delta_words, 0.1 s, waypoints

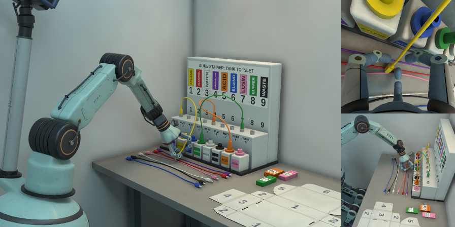R 55 580 1849, 55 83 12, 49 -19 -85, 32, tips 0 -25 133, 21 12 133, -21 12 133. Base. Camera 610, 0 21 98, 100 0 0

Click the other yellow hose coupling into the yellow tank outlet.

R left 3 up 5 close 1t500500500i501500499m500500500 B500500500
